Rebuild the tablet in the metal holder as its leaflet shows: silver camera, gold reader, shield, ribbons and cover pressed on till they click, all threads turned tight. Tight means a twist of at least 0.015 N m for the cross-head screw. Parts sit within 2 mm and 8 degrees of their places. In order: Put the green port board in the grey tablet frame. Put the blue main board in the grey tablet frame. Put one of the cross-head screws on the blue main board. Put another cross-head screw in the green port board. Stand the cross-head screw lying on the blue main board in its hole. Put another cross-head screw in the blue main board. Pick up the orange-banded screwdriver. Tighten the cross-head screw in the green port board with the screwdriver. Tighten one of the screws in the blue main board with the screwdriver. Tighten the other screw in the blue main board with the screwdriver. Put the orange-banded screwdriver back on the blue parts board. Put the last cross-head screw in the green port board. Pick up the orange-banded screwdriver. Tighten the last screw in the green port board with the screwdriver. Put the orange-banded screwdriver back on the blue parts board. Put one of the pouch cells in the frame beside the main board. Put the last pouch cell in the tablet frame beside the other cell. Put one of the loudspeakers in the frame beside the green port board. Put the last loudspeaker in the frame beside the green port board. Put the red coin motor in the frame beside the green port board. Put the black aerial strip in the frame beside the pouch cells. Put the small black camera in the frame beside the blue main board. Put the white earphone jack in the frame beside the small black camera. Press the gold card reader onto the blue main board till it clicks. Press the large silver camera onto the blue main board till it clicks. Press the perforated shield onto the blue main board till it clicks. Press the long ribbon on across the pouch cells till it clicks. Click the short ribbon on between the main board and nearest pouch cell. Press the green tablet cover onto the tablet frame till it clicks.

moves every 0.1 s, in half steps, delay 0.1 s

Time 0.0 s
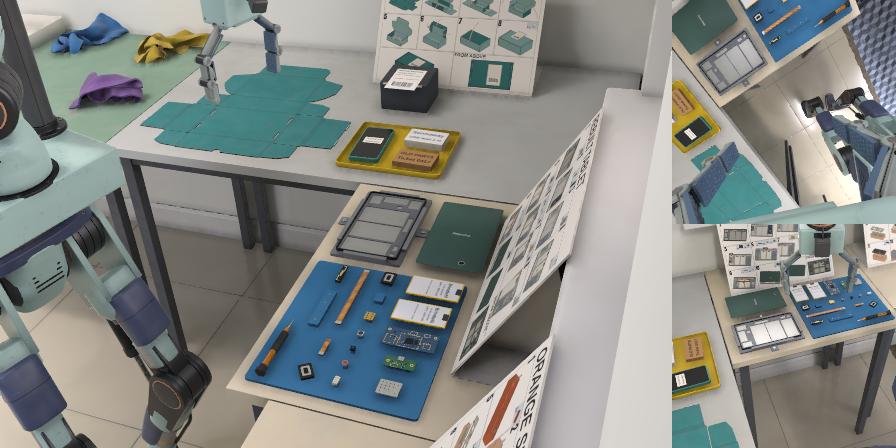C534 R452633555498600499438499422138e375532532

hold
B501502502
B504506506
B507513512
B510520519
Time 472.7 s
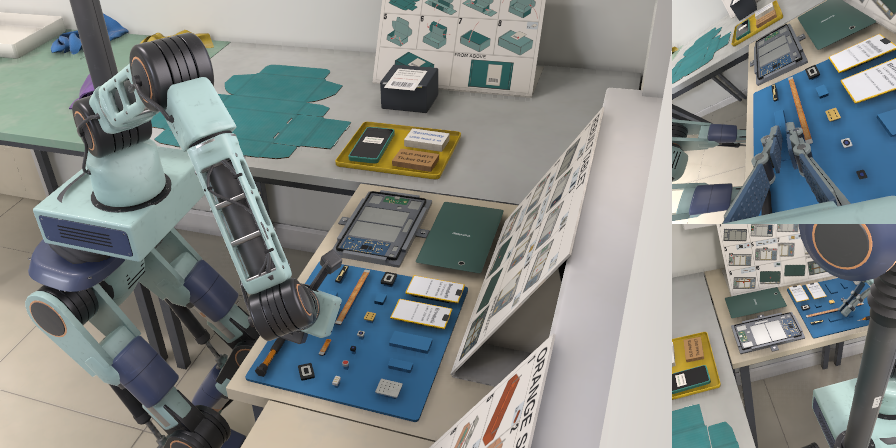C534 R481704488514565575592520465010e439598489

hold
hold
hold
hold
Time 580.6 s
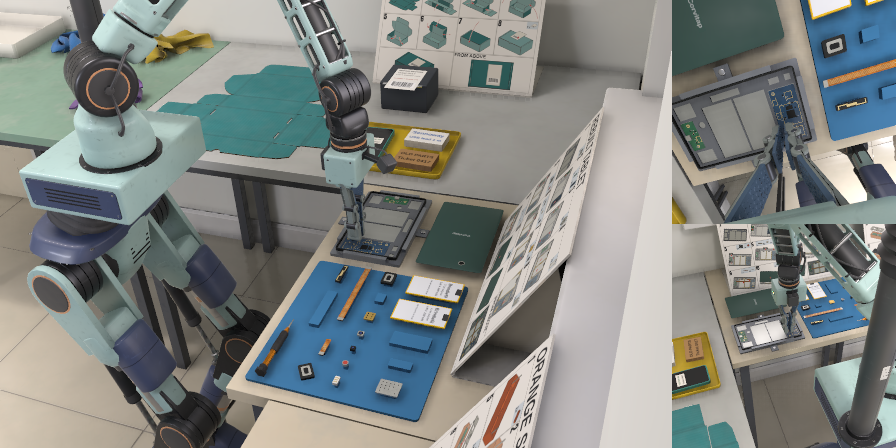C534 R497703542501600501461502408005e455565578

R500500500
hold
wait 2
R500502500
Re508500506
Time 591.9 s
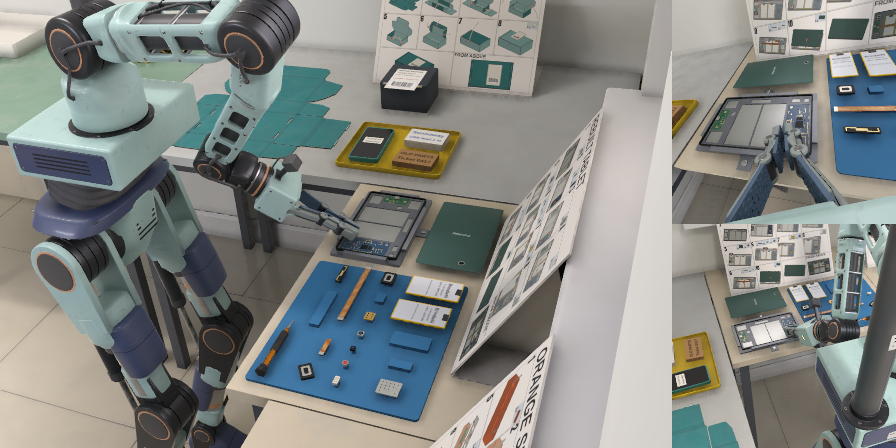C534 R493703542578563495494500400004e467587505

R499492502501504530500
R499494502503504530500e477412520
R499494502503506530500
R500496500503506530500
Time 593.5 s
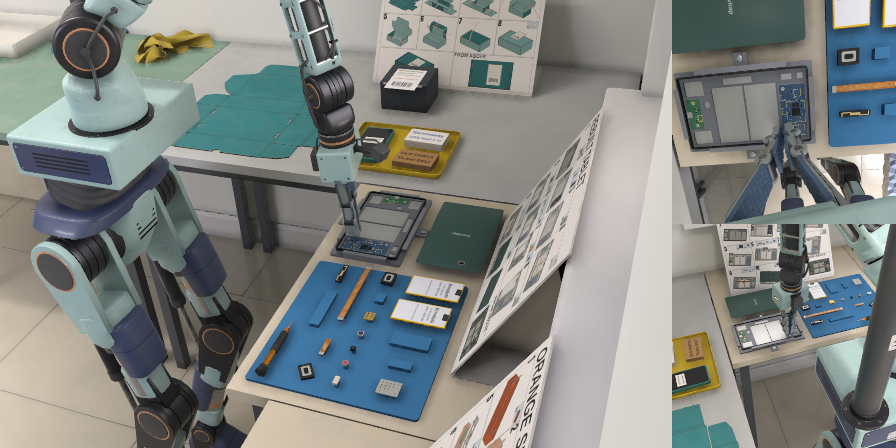C534 R495703543504600500480501402004e464553564

hold
hold
hold
hold
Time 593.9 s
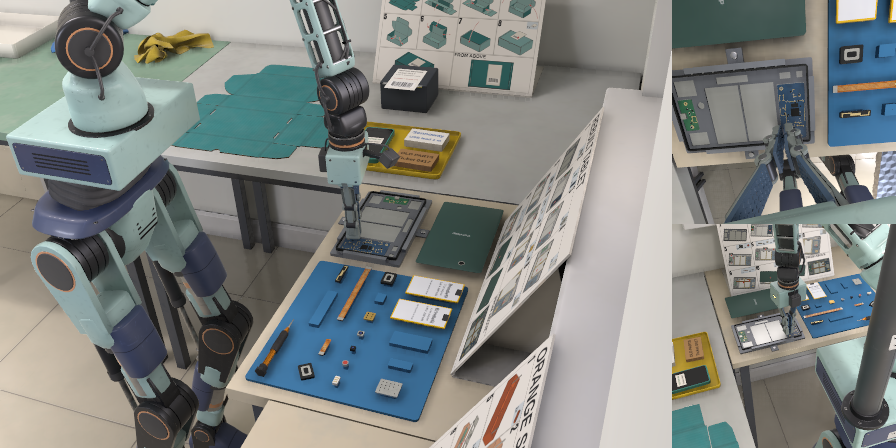C534 R495704543501600500480500402004e465555566

hold
R498502499
R498506499e499506502
R500506500e498508504
Re499504502
hold
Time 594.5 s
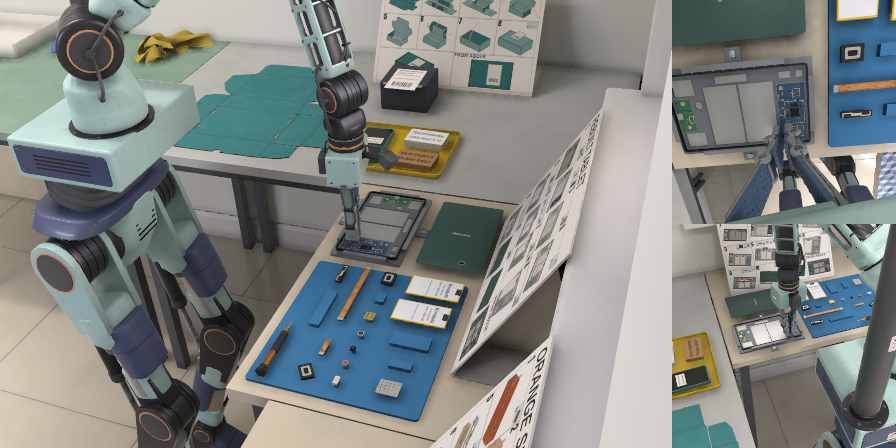C534 R495705543501600500480500402004e464556567

hold
hold
hold
R500500500500502500500
R500500500501504498500
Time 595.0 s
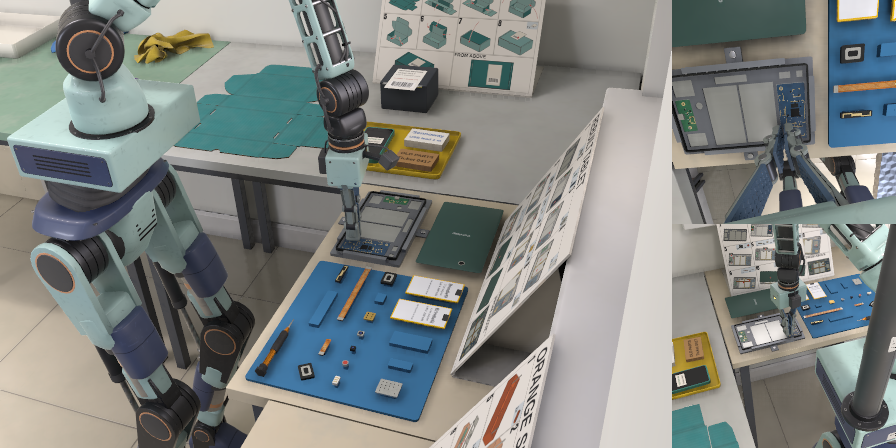C534 R495704543501600500479500402004e465556567

hold
hold
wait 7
R500502500
hold
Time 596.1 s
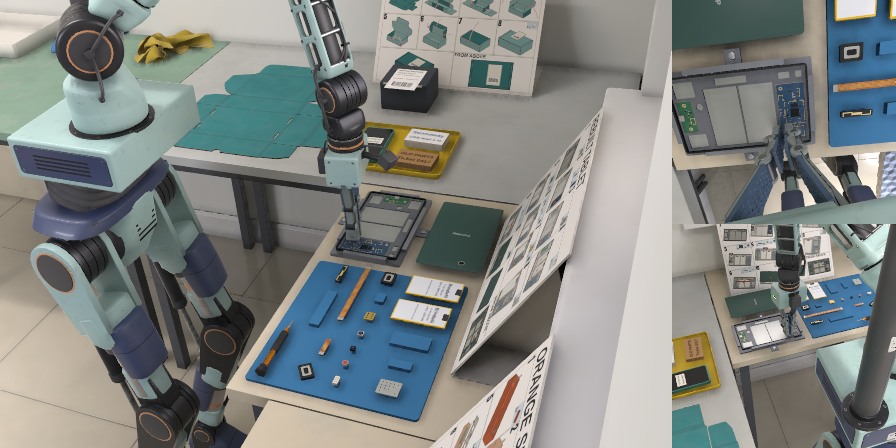C534 R495704543502600500478501402004e465555566

hold
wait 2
R500500500500502500500
R500500500503502499500
hold
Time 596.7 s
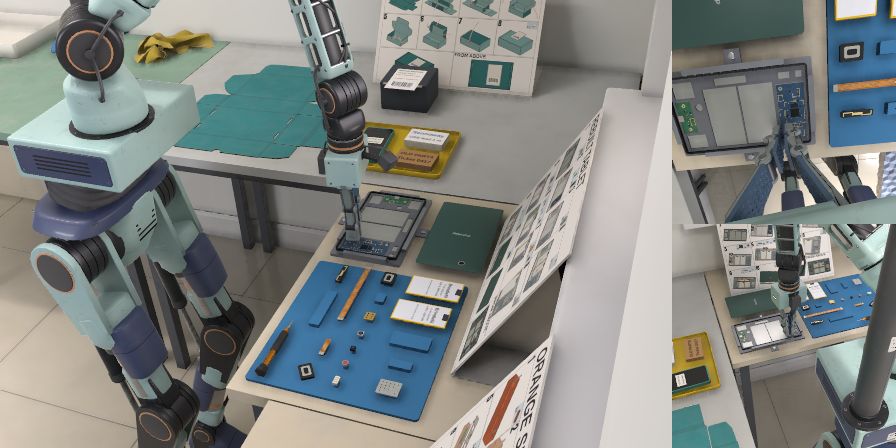C534 R495705543502600501477501403004e465555565

hold
hold
R500502500
hold
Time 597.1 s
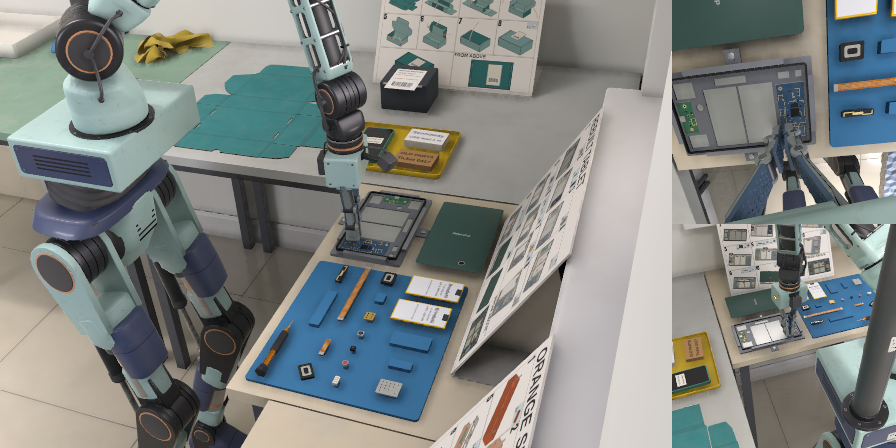C534 R495705543502600502477502403004e465555564

hold
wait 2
R500502500
hold
hold
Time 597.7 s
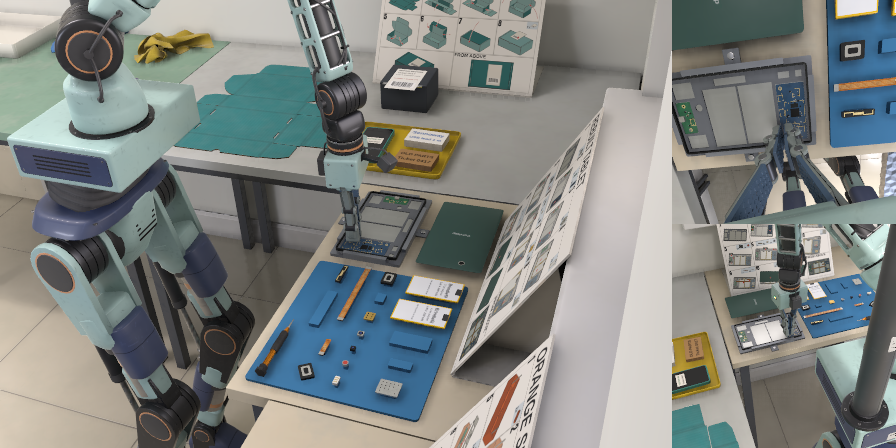C534 R495705543502600502477502403004e465556564

hold
hold
R500500500500500500504
hold
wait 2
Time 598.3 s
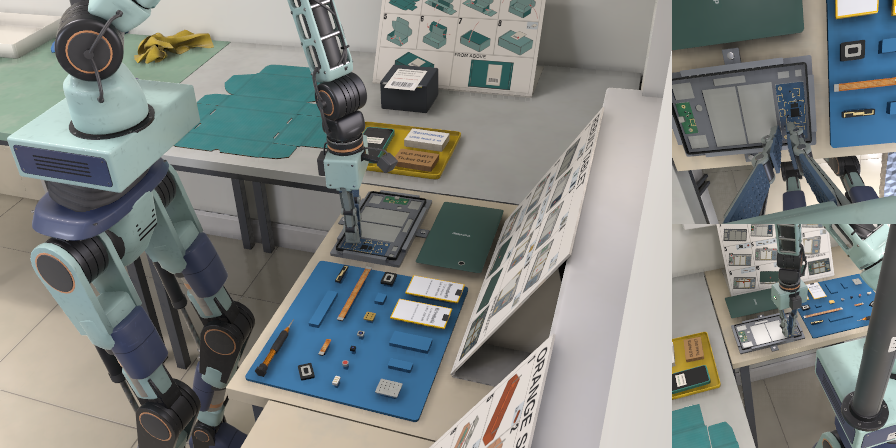C534 R495705543502600502477502403010e465556564

hold
hold
hold
R500498500497500501500
R500494500
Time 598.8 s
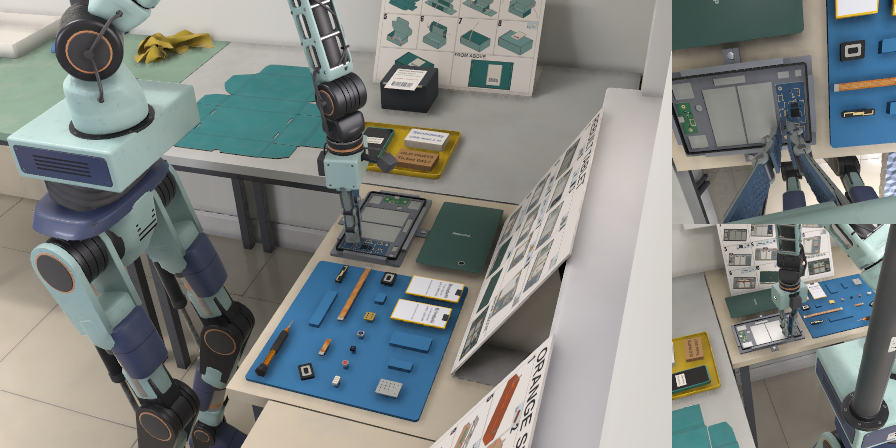C534 R495705542502600501477502403010e465556565

R500494500497500501500
R503494499
R513496495498504495500
R523498489497506492503
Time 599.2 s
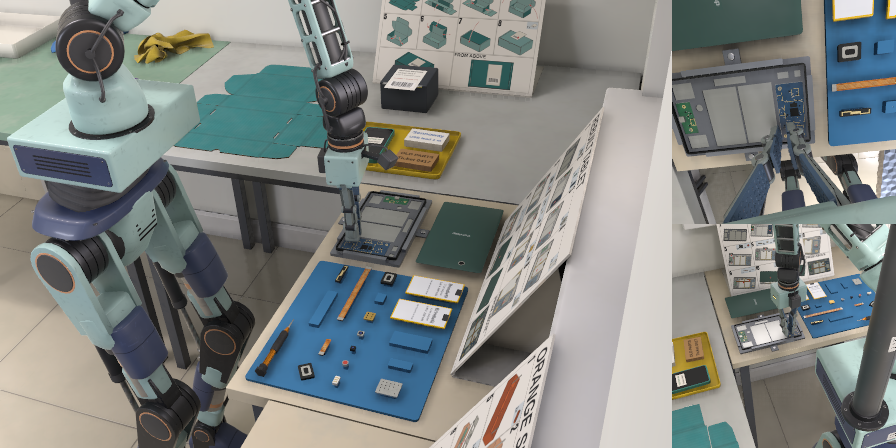C534 R496704542502600500477500403010e464555566

R518500491498504495500
R507502499
hold
hold
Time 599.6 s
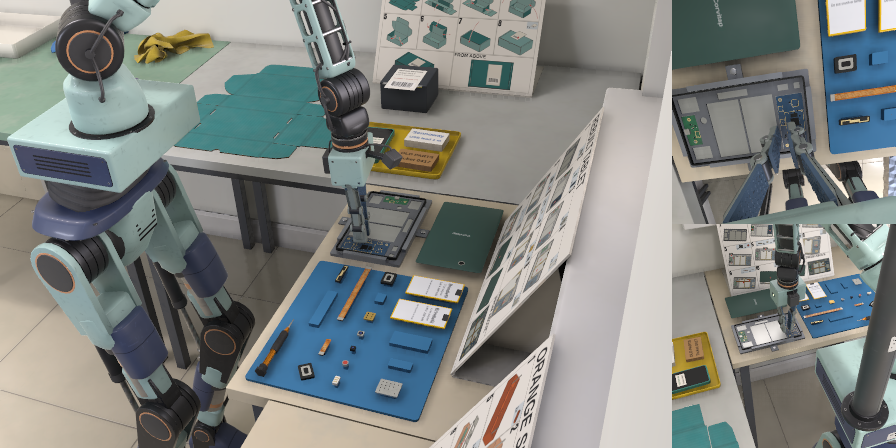C534 R499704541505600498474500403013e464555566

hold
hold
R500500500500500500495
hold
hold
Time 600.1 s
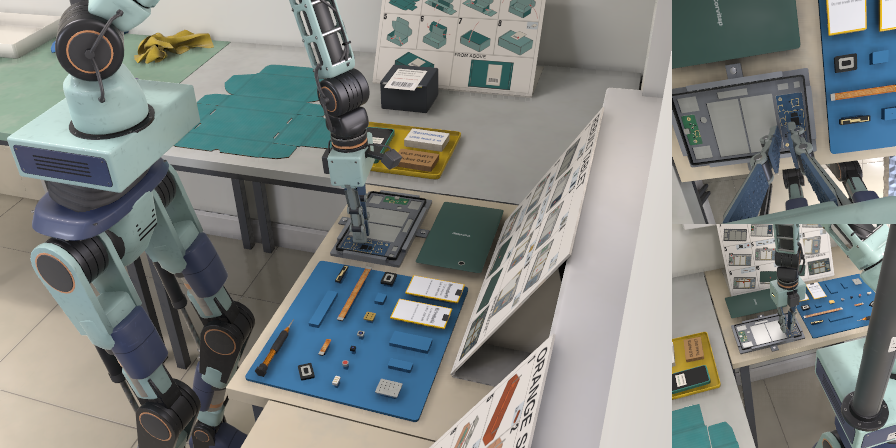C534 R499704541505600498474500403009e464555566

hold
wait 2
R500500500500500500504
hold
R500500500500500500504
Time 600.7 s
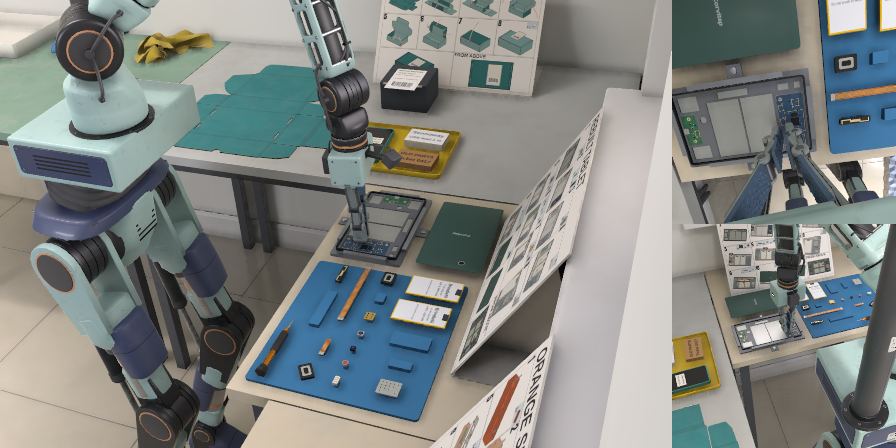C534 R499704541505600498474500403010e464555566

hold
R500500500500500500497
hold
hold
hold
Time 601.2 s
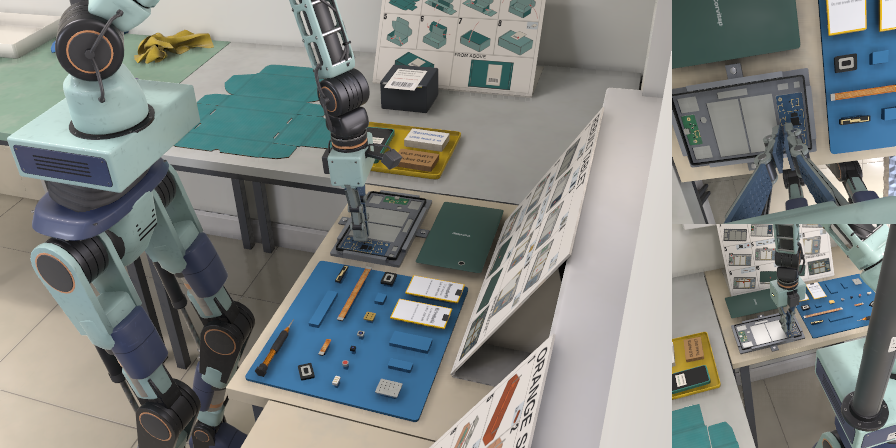C534 R499704541505600498474500403005e464555566

hold
hold
R500500500500500500505
hold
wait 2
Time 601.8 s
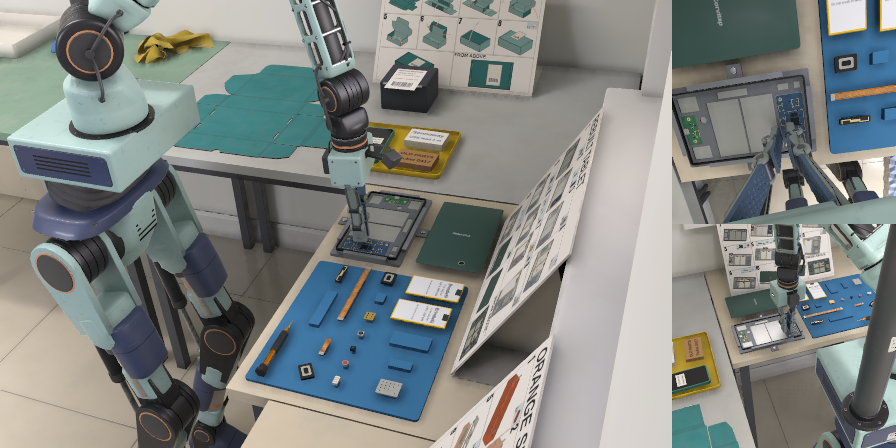C534 R499704541505600498474500403009e464555566

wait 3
R500500500500500500503
R500500500500500500503
R500500500500500500496
hold
hold
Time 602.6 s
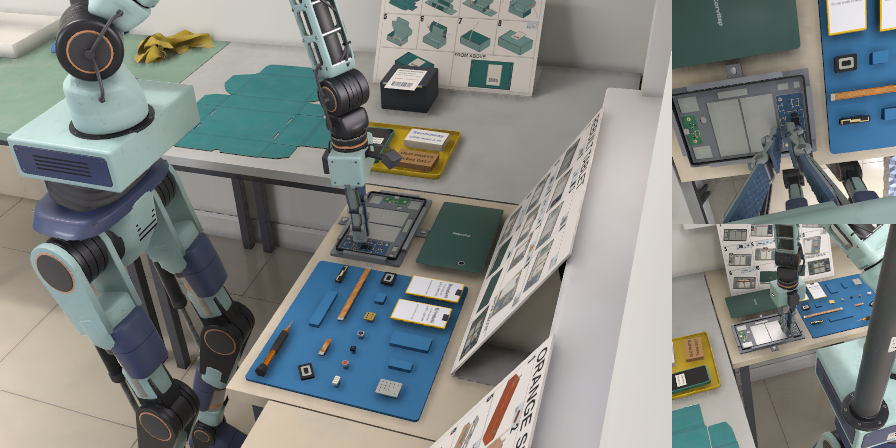C534 R499704541505600498474500403005e464555566

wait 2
R500502500
hold
R500502500
R500502500
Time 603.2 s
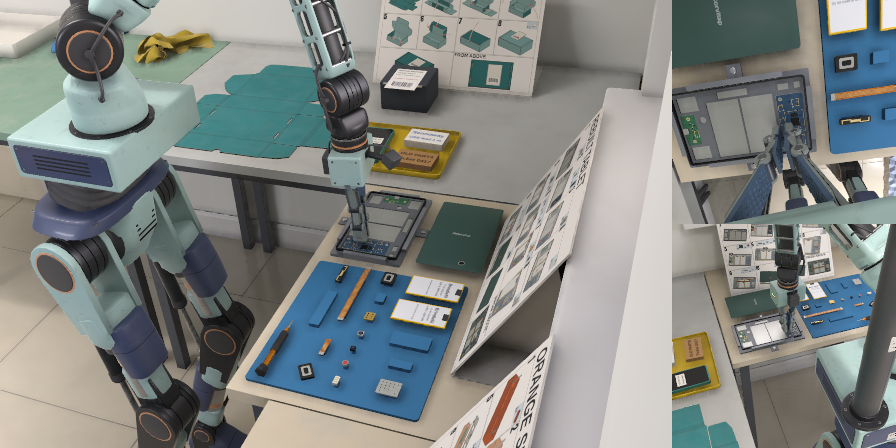C534 R499704541505600498474500403005e465555565

hold
hold
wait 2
R500502500
hold
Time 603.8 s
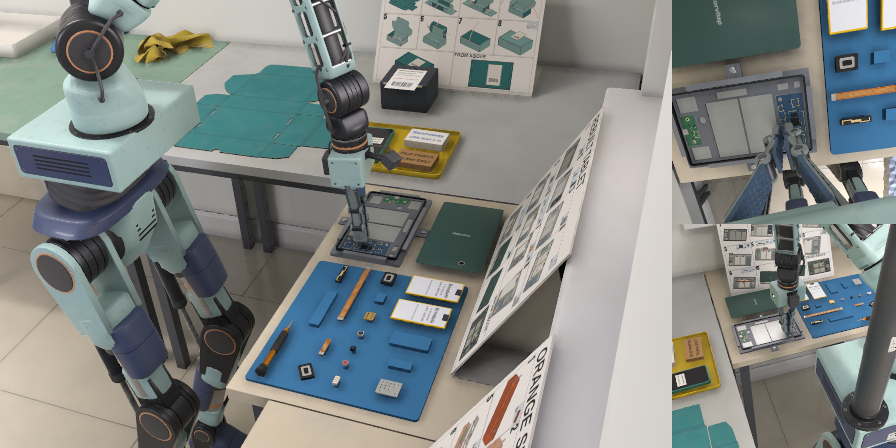C534 R499705541505600498474500403005e465556565

hold
hold
hold
R500502500
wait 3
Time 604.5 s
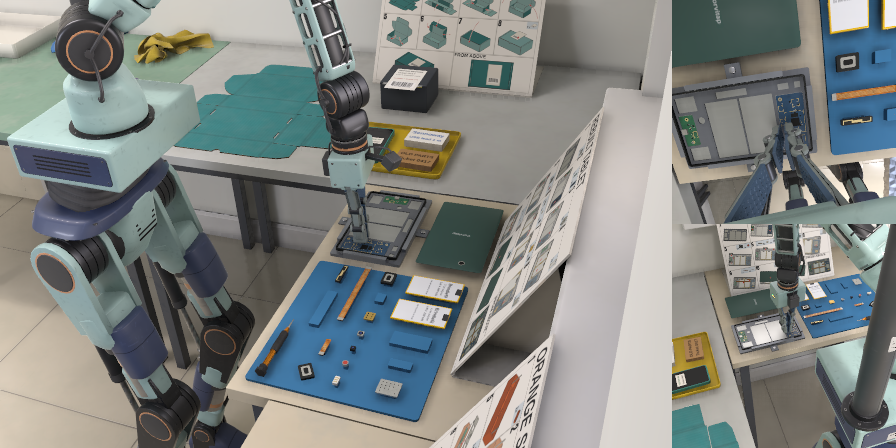C534 R499705541505600498474500403005e465556565

hold
hold
R500502500
hold
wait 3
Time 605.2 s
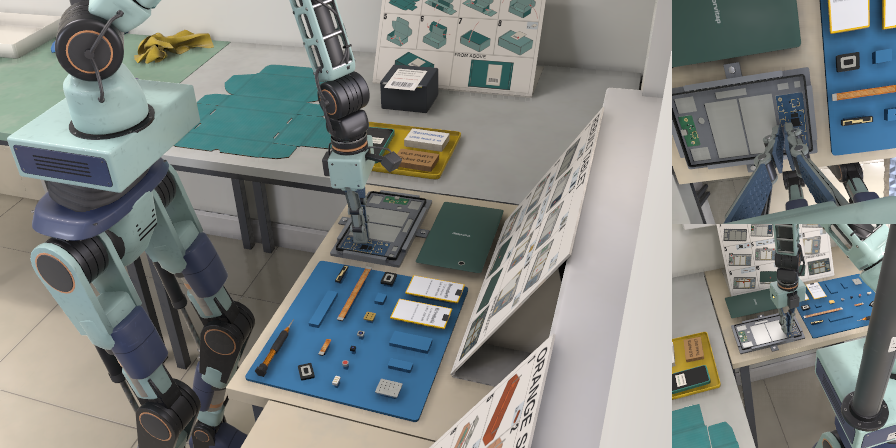C534 R499705541505600498474500403005e465556565

hold
hold
hold
R500502500
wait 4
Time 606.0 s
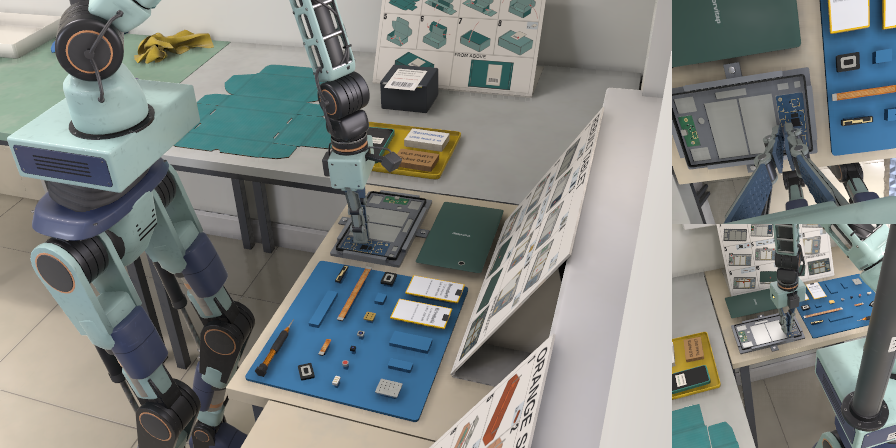C534 R499705541505600498474500403005e465556565

hold
R500502500
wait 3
R500504500
hold
hold
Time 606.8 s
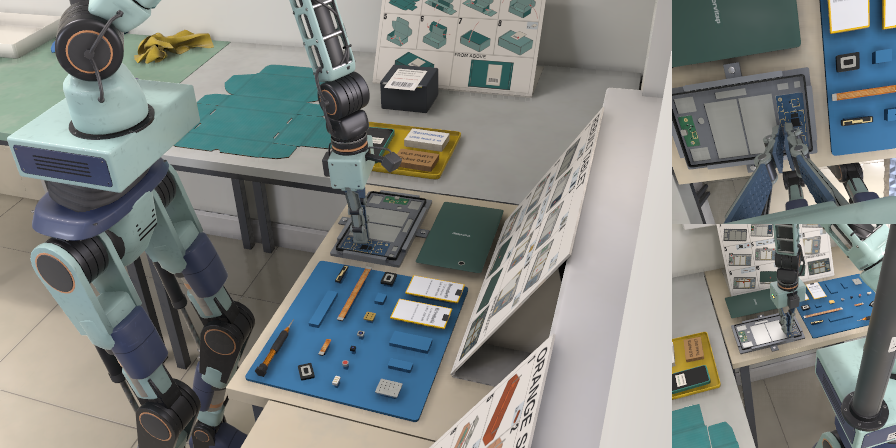C534 R499705541505600498474500403004e465556565

hold
hold
R500502500
R500498500
R500494500
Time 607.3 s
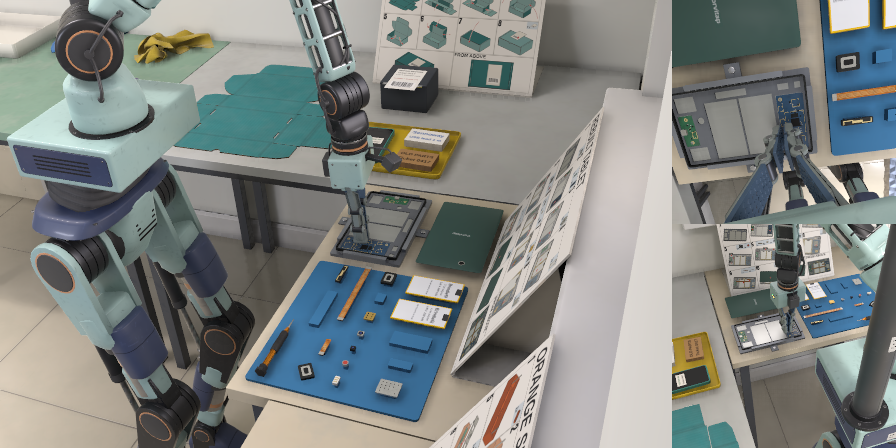C534 R499705541505600498474500403004e465556565

R500492500499498497500
R499490502499484493500
R496490503499470488500
R496492505501458485500
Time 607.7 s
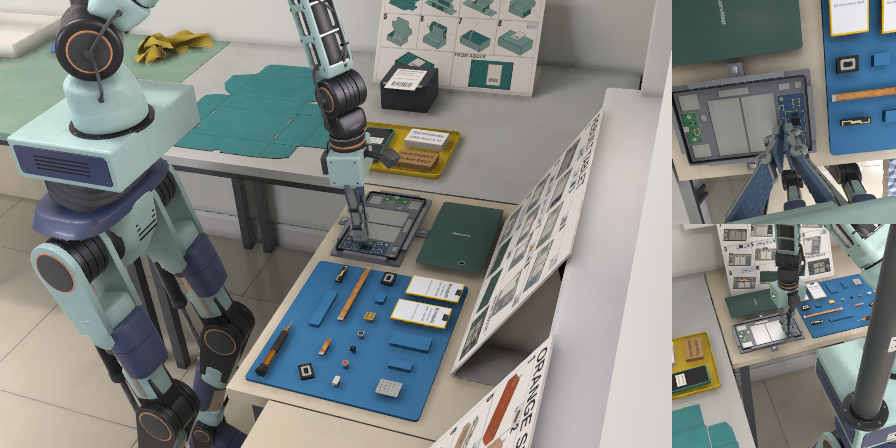C534 R499704541509600498482500402004e463552559

R496496505500452482500
R496496505502450481500
R496494505505450480500
R496494505508450479500
